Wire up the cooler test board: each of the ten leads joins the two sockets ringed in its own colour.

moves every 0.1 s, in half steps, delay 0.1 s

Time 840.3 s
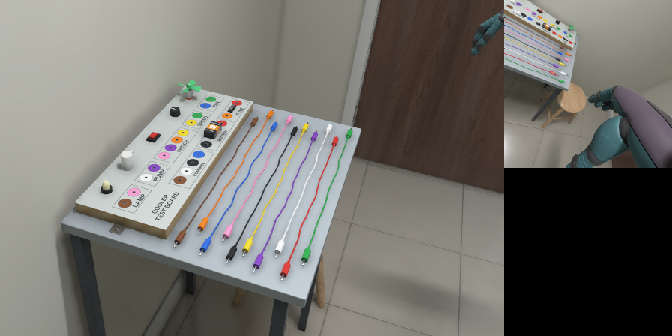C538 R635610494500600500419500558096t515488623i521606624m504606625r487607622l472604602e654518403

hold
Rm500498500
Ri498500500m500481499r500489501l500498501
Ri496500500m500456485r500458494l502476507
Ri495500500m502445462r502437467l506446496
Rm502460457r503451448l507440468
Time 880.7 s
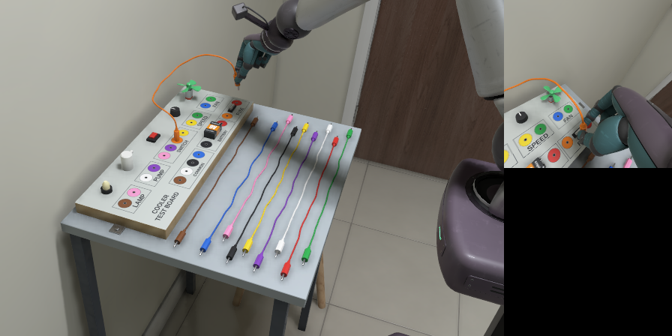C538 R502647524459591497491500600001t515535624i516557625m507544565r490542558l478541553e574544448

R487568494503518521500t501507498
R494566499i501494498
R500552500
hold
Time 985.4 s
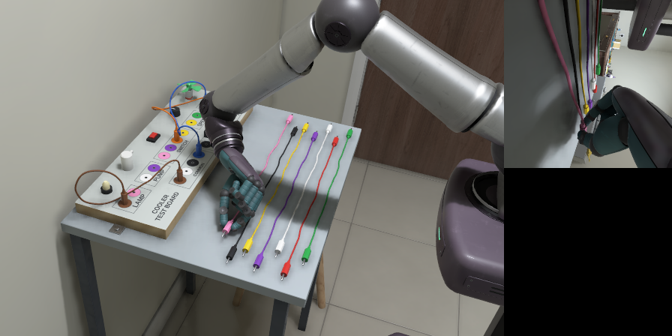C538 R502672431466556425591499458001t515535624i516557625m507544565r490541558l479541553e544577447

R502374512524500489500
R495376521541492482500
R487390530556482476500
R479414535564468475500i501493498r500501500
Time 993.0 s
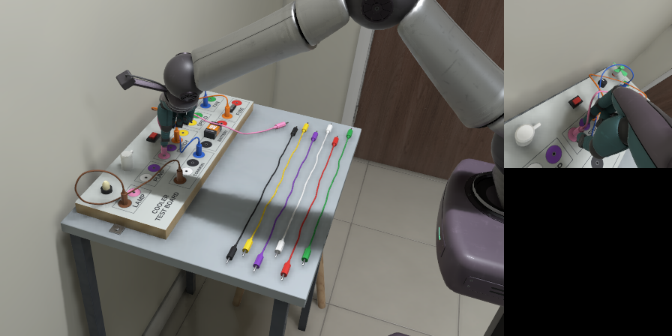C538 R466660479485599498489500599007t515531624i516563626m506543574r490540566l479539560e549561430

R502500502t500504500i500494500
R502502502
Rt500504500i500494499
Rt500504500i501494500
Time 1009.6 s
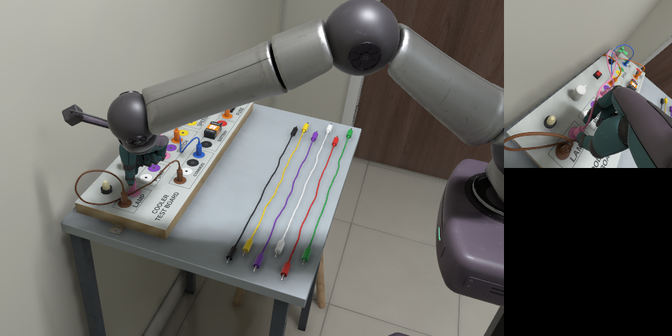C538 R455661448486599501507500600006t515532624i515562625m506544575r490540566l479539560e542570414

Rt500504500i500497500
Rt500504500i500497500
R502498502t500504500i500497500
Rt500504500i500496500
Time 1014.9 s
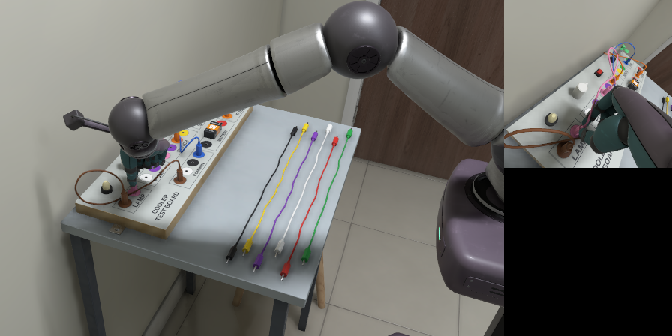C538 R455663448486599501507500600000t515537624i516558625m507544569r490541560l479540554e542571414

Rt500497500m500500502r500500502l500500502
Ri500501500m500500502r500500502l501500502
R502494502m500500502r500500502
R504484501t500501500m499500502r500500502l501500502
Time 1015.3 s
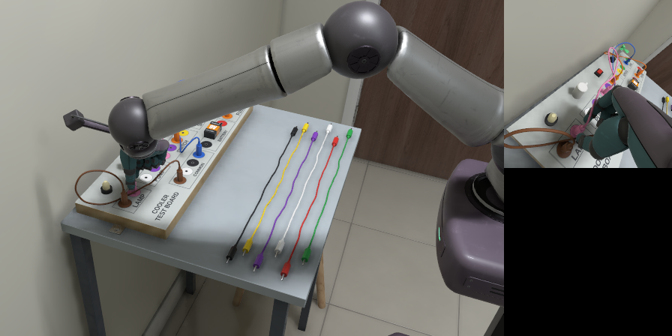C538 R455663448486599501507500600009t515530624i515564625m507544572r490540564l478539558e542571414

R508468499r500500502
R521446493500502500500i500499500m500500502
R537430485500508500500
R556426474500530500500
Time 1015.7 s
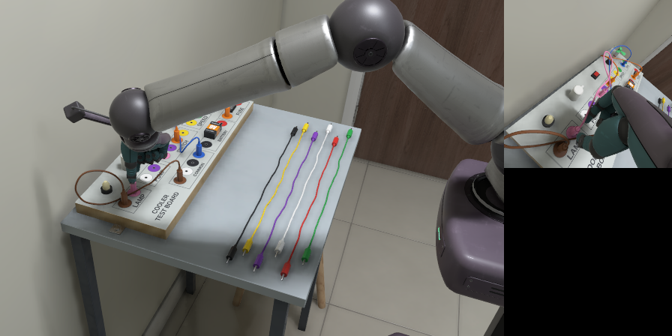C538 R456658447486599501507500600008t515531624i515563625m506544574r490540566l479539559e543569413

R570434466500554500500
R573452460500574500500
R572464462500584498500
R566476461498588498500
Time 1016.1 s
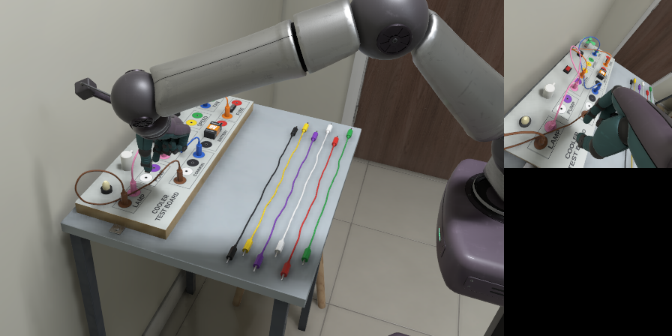C538 R467648442486599505535500594008t515531624i515563625m506544575r490540566l479539559e548562409

R564482463495590493500
R562488465491590491500
R562490467486590488500
R559494468480588485500
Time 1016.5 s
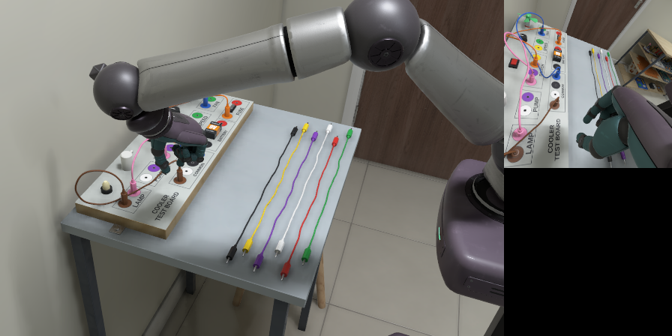C538 R476645437491599508572501570008t515531624i515563625m506544575r490540566l479539559e546565408

R557496470472586486500e484520556
R557500472466584487500e492506566
R556502474461582490500e506488572
R558504474456580494500
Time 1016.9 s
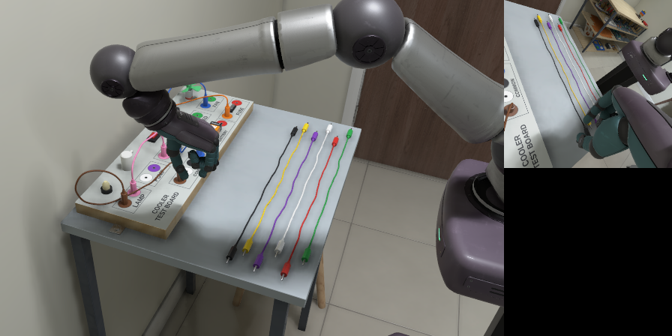C538 R485644431500600497596501529008t515531624i515563625m506544575r490540566l479539559e544568415

R559508472450576497500
R561514473445572504500
R561520473440568509500
R560530475433558516500
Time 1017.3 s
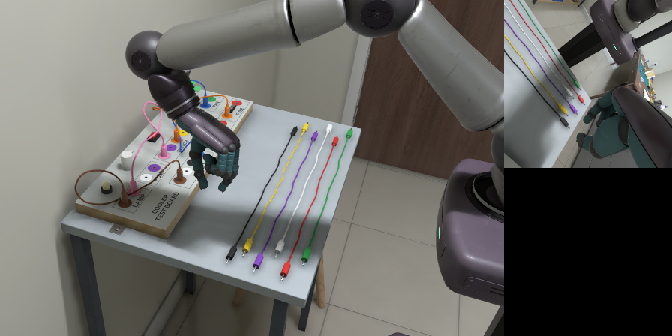C538 R495646425494595469598500481008t515531624i515563625m506544575r490540566l479539559e548562426

R558542474428544524500
R550562477423528529500
R539582482427514532500
R524598489442506526500
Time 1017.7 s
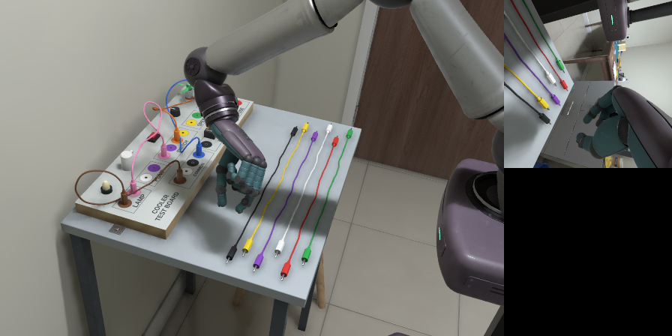C538 R503653419473574438591499459008t515531624i515563625m506544575r490540566l479539559e555556438

R511600494463502517500
R505588497480500509500
R502570498
R502542500
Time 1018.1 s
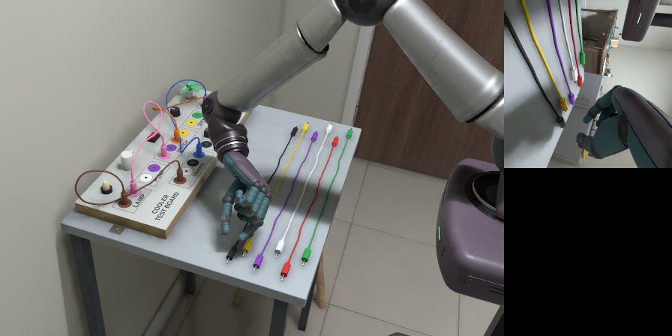C538 R505666418466556425591498458008t515531624i515563625m506544575r490540566l479539559e551568450

R502520500
hold
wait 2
R502500500
R502504500502502498500
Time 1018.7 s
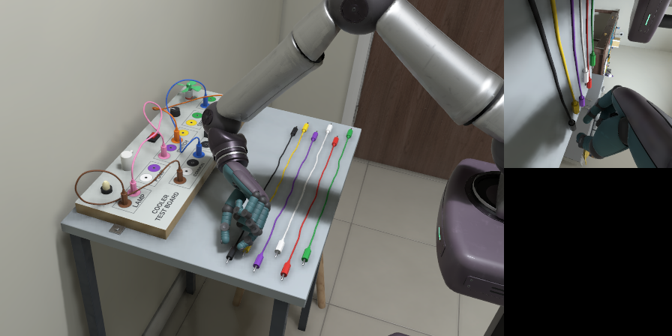C538 R505671418466555424591499458008t515531624i515563625m506544575r490540566l479539559e549572451

R502508500
R502512500
R502514500
R502514500
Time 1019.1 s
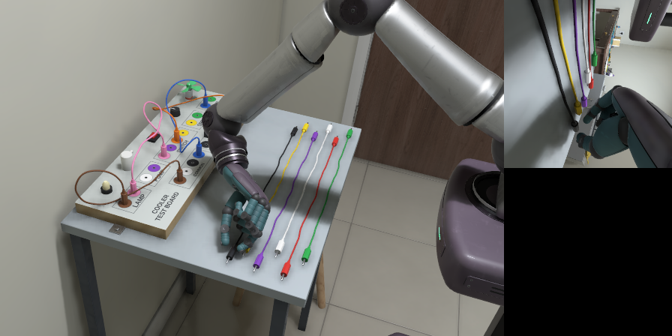C538 R505673418466556425591498458008t515531624i515563625m506544575r490540566l479539559e548572451

R502514500
R502514500
R502514500
R502512500
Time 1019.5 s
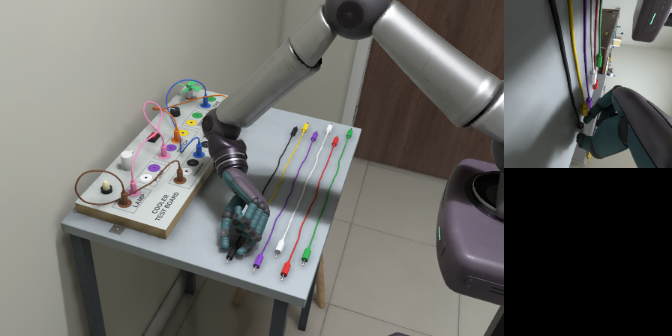C538 R505675418466556425591498458008t515531624i515563625m506544575r490540566l479539559e547574451

R502498500
hold
hold
hold
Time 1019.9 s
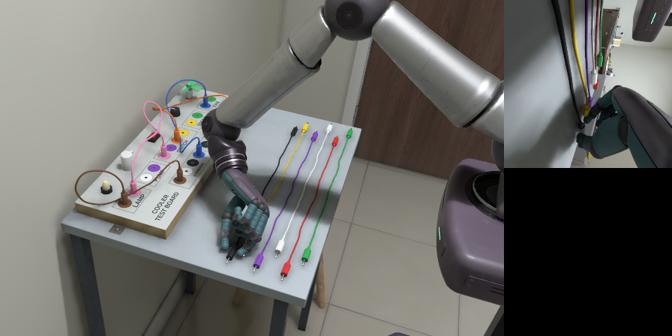C538 R505676418466556425590498457008t515531624i515563625m507544575r490540566l479539559e547574451

hold
hold
hold
R504502501
R504504501
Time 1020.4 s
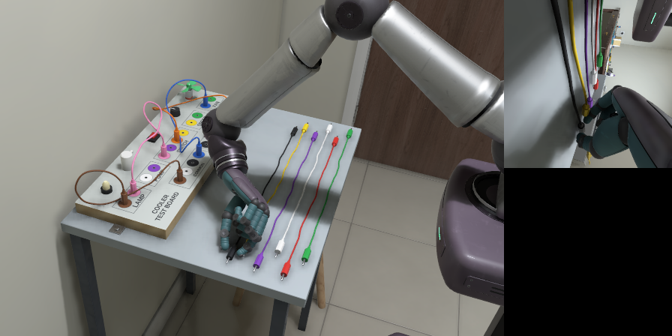C538 R505676418466556425590498457008t515531624i515563625m507544575r490540566l479539559e547574451

R504506501
R502508502500500502500i500501500
R502498500500500500500
R502498502
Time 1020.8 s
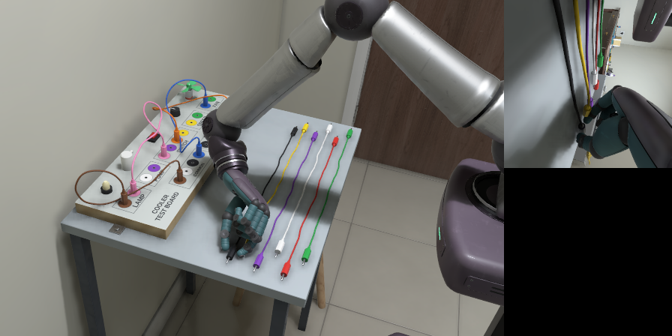C538 R505676418466556425590498457008t515531624i515563625m507544575r490540566l479539559e547575451

hold
hold
hold
hold
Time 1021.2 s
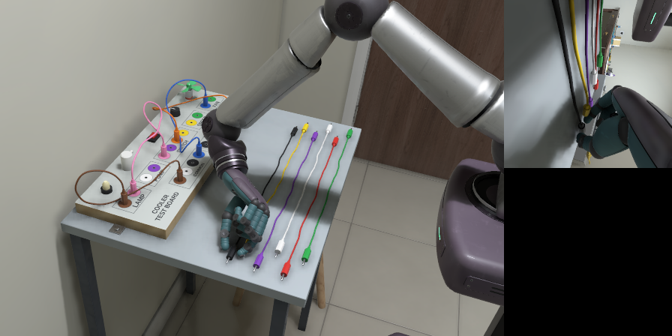C538 R505676418466556425590498457008t515531624i515564625m506544575r490540566l479539559e547575451

Rt500502500i500498500
R502500500500500502500t500504500i501495500
Rt500504500
Rt500504500i501494500
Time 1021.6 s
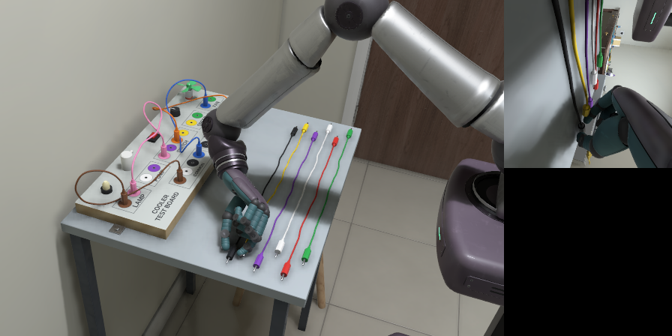C538 R505676418466556425590498457006t515532624i515563626m506544575r490540566l479539559e547574451

R502500502t500504500i501494500
Rt500504500i501493500
Rt500502500i501495499
Rt500504498i501493497m500500499
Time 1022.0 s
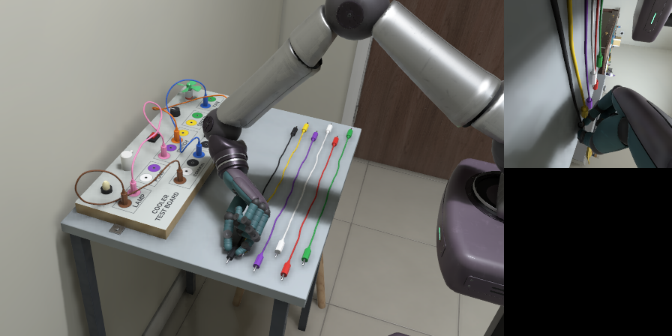C538 R505675418466556425590498457000t515536625i515559627m506544575r490540566l479539559e547574451

R502502500t501510496i502488495m500500497r500500497l500500498
Rt502515494i503485494
Rm500500497r500500497l501500497
Rm500500497r500500497
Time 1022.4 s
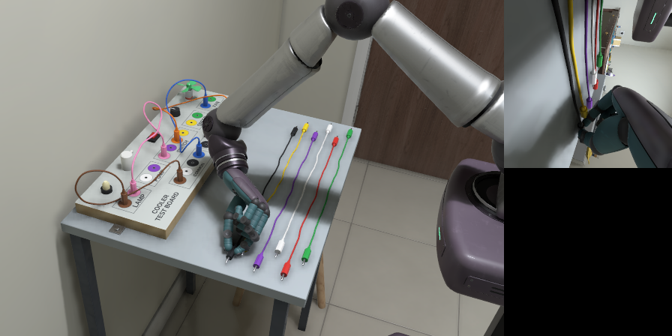C538 R505675418466556425590498457000t515537624i516557625m507544572r490540564l479540558e547574451

Rt502512496m500500497r500500497l501501498
Rm500500497r500500497l500500498
hold
Rt504511497m500500497r500501497l500500498
hold
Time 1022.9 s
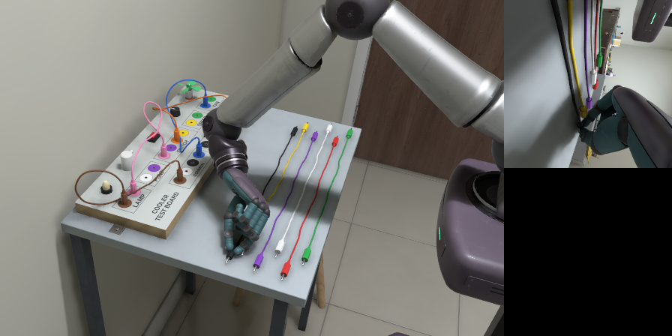C538 R505675418466556424590498457000t514539623i516556625m507544568r490540560l479540555e547574451

R502492502m500500497r500501498l500501498
R502476502
R502452502t504511496m500500497r499501498l500501498
R501426506502500500500t501508497i501490496m500501498
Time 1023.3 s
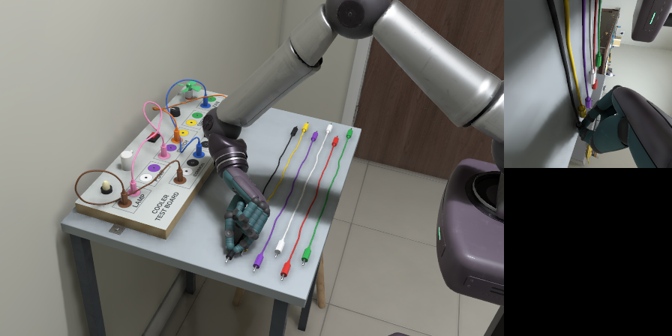C538 R505675418466556425590498457000t514540623i517555625m507544565r490541558l479540553e548573451

R498402514513500494500t501508497r500501499l500501499
R490386525528500488500t500495502i499505502m500500502r500500502l500500501
R488404527533498485500t501500502i500500502m500498512r500498510l501498509
R491440517
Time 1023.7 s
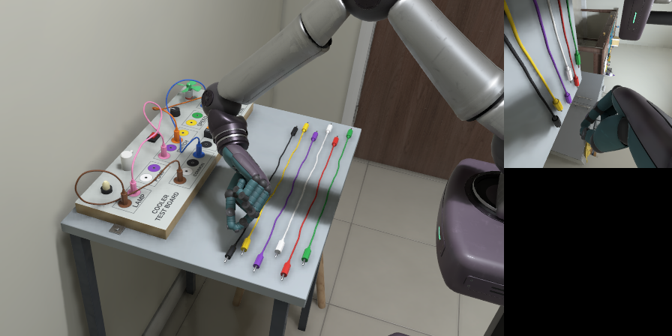C538 R504661420467561428590499457000t514541623i517552624m507545563r490542557l478542551e553563448

Rt500501500
Rt501509497i501491497m500501500r500500501l500500501
Rt501514495i502486495m500500497r500500497l500500497
Rt501513496l501500497
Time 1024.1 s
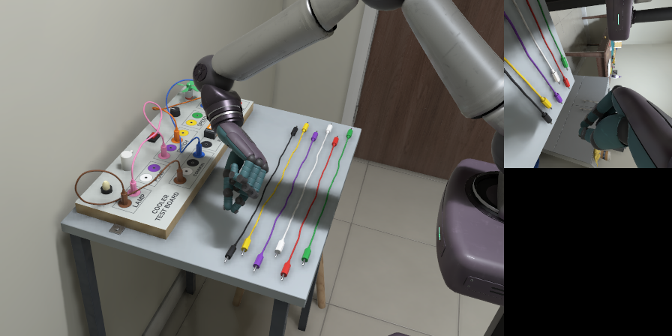C538 R503654422471570435591499458000t515541624i517552626m507543574r490540566l479539560e555559444

Rt501505499i501495499m500500497r500500497
Ri501496499m500500497r500500497l500500498
Rt501504499m500500497r500501498l500500498
Rt501504498m500500498l500501498
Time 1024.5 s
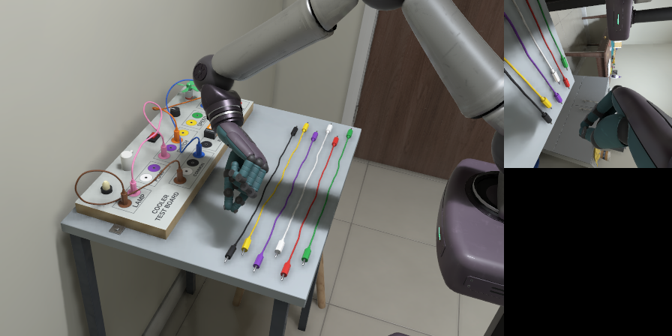C538 R503654422471570434591499458000t514541625i517552626m507543570r490540562l479539556e555559444

Ri501496498l500501500
Rm500500501
Rm500500501
Rt501503499i500501500m500500502r500500501l500499501
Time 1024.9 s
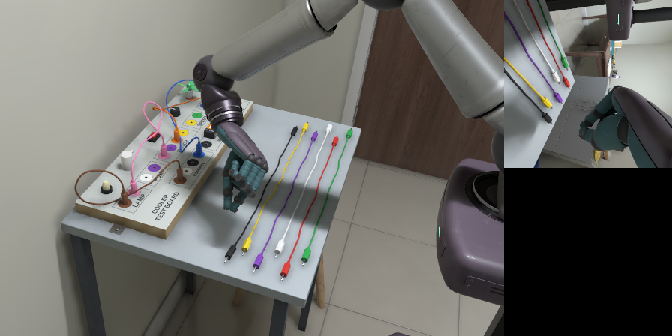C538 R503654422471570434591499458000t514540624i517551625m507543568r490541561l479540555e555559444

Rt500503499m500500503r500500503l501499502
Rl501499502
Rm500500502r500500502l500500502
Rr500500502
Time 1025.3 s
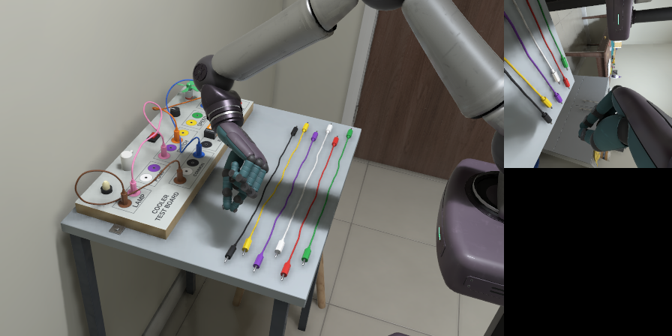C538 R503654422471570434591499458000t514539625i518550625m507543571r490541563l479539557e555559444

Rm500500501l500500501
hold
hold
hold
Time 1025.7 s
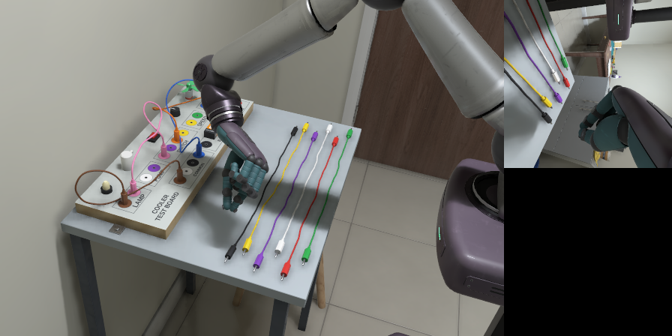C538 R503654422471570434591499458000t514539625i518550625m507543573r490541565l479539559e555559444

hold
hold
hold
Ri500502500
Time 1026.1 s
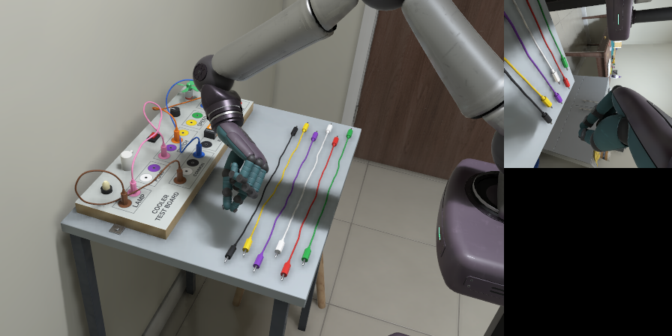C538 R503654422471570434591499458000t514539625i518550625m507543573r490541565l479539559e555559444

hold
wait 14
Rt500503498
Ri500502500
Rt500504499i500501500
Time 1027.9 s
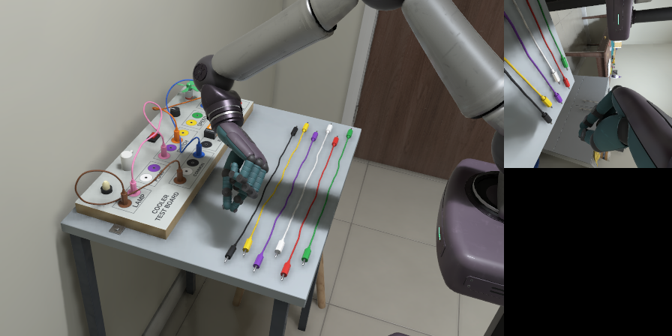C538 R503654422471570434591499458000t514539624i518550625m507543573r490541565l479539559e555559444

Rt500506498i500499499m500500499r500500499l500500499
Rm500500498r500500497l500500498
R502500498t500504499i500501500m500500498r500500498
R507514491493506503500t501500499i500505501
R511534483487514508500t501492500i499513502m500500502r500500502l501500501
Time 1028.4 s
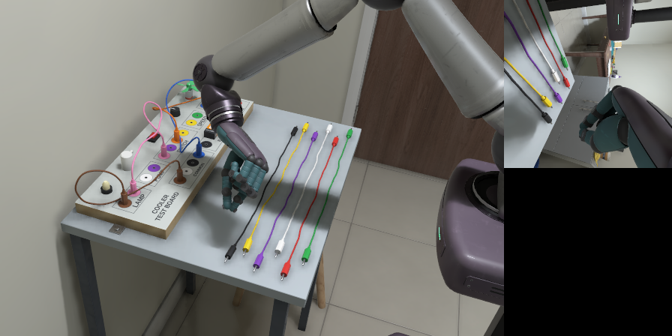C538 R503654422470569434591499458000t514539624i518550625m507543571r490541563l478539557e555559444

R515560480478522511500t500486500i498521502m500500503
R513578482476526515500i498517500r500500502l500500502
R510580487480522513500t500493500r500500502l500500502
R507570495487514508500i499502499
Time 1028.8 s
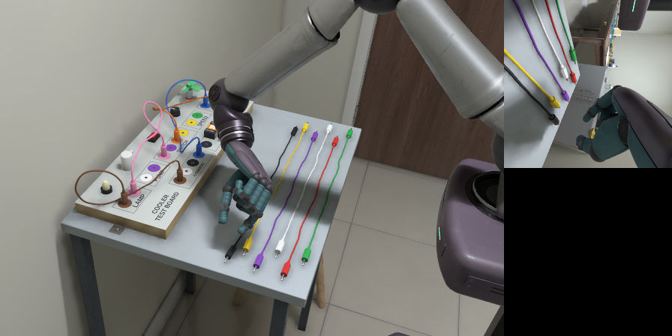C538 R504663419459560431585499448014t514526624i516567626m507543573r490540565l479539559e554562448

R505546497t501500500m499500501
R504524499498502502500t500501501
Rt500501500
Rt500501500
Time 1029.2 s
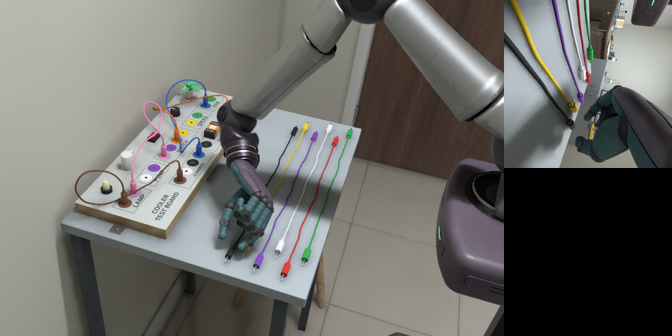C538 R504671418455556431583498444015t515526624i515568626m506543574r490540566l479539560e552568452

Rt500501500
hold
R502500500i500497499
R502504500t501505499i501492498m500500499r500500499l500500499
R502508500t501501500i500498500m501500500r500499500l501500500
R502510500t501506499i500495499m500500499r500500499l500500499
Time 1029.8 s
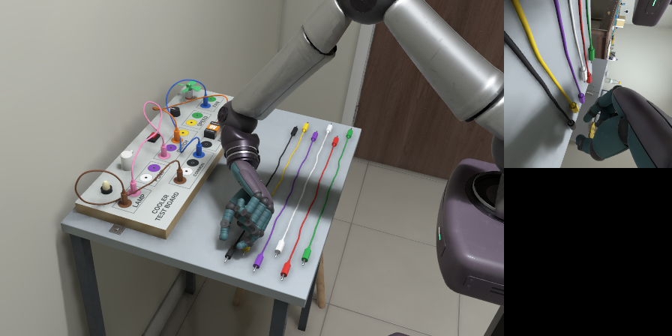C538 R504671418454556431583499444009t515529624i516563625m506543574r490540566l479539559e552568452

R502512500t501510497i501491497m500500497r500500497l500500497
R502512500t499500500i499500500m500500501r499500500l500500501
R502514500t499497501i499505501r500500501l500500501
R502514500t499498501i499503501m500500501
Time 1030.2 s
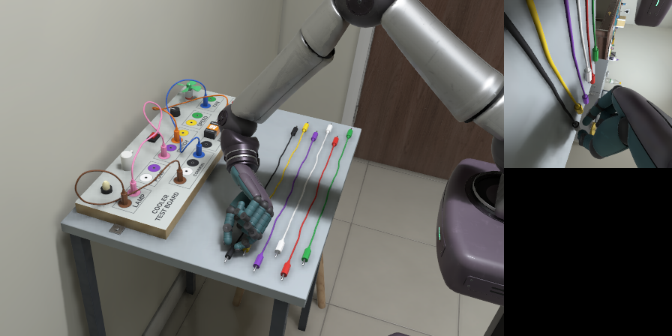C538 R504673418454556431583499444003t515533623i516560624m506543573r490540565l479539559e551569452

R502514500t501507498i501494498m500500497r500501498l500500498
R502514500t500499501i500502501m500500499r500500499l501500500
R502512500m500500501r500500501l500500501
R502510500
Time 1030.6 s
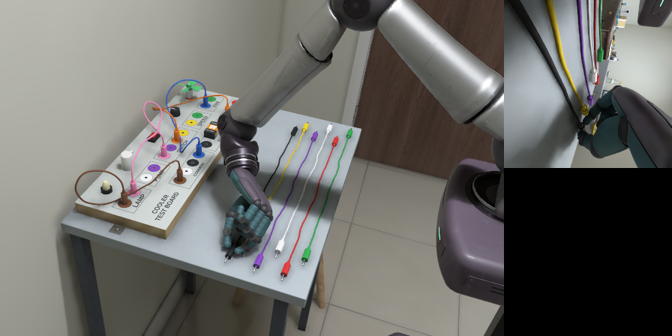C538 R504676418454556431583499444004t515533624i516562625m506543573r490540564l479539559e550571453

R502498500l500500501
Ri500501500
hold
hold
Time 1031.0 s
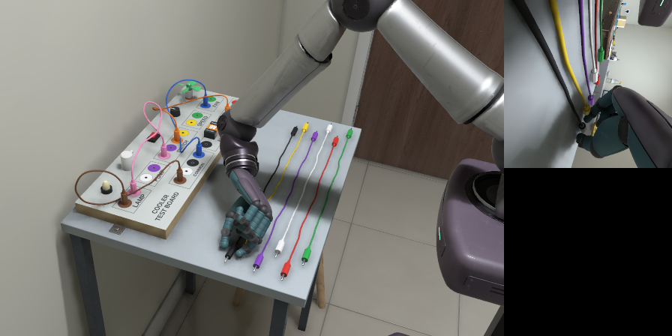C538 R504676418454556431583498444009t515530625i515565626m506543574r490540566l479539560e550571453

Ri500499500
hold
Rt500506500i500495500
Ri501495500
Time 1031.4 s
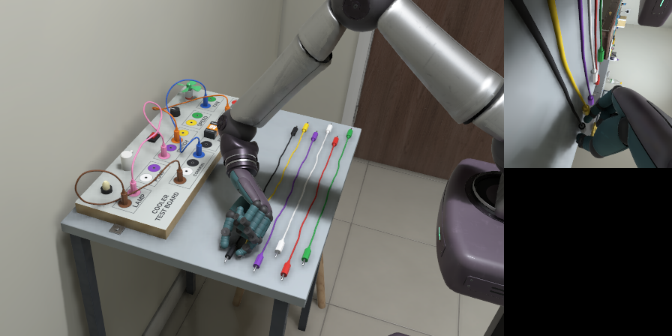C538 R504676418454556431583499444008t515530625i515564626m506543574r490540566l479539560e550571453

R502498500t500506500i501495500
Rt500506500i501495500
Rt500503500i500497500
Rt501506498i501493498r500500499l500500499
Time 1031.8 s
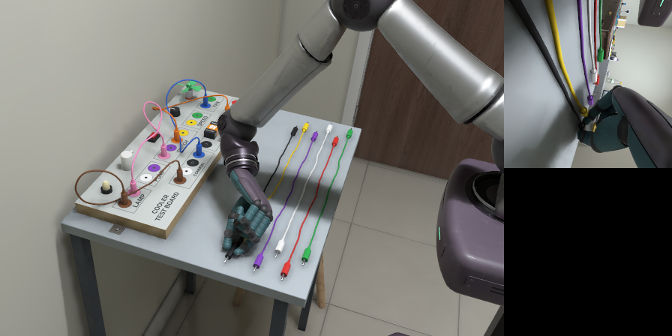C538 R504676418454556431583499444001t515536625i516560626m506543574r490540566l479539560e550571453

Rt501511495i502487495m500500497r500500497l501500497
Rt501510496i502488496
Rt500506498i501493498m500500497r500500497l501500497
Ri501493498m500500497r500500497l500500497
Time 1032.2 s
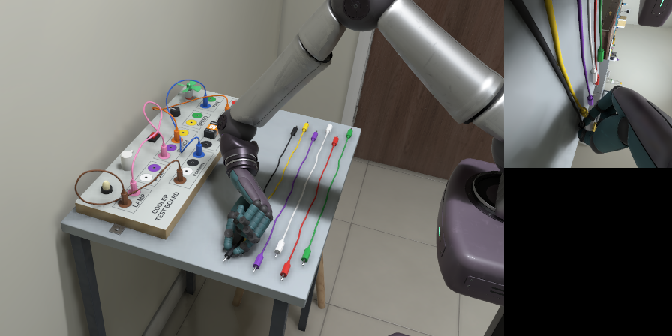C538 R504676418454556431583499444000t515537624i516559626m506543571r490540563l479539557e550571453

Rm500500497r500500497
Rt501506498m500500497r500500497l500501498
hold
Rm500500497r500501498l500501499
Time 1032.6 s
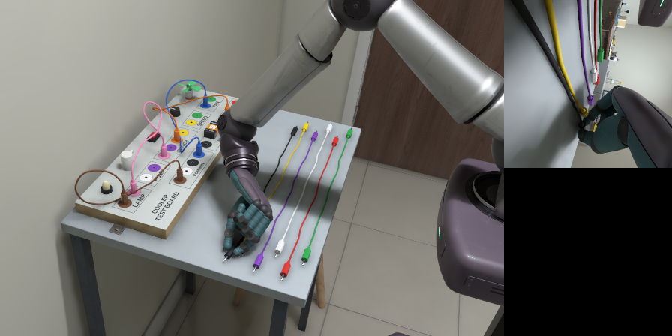C538 R504676418454556431583499444000t515537624i516559626m507544568r490540560l479540554e550571453

R502496500
R502484500
R502464500
R502438502
